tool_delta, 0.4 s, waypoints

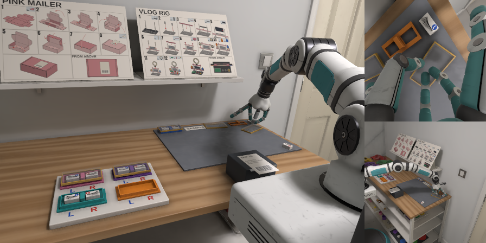R 377 396 1164, -12 95 30, 35 32 -88, 15, tips 0 -16 145, 101 -33 138, 9 12 145, -9 13 145, -107 -34 135. Base. Camera 453, 1 34 94, 100 -4 0

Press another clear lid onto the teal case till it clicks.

R496507513500500500499t500500500i500500500m500500499r500500500l500500500 B500500500
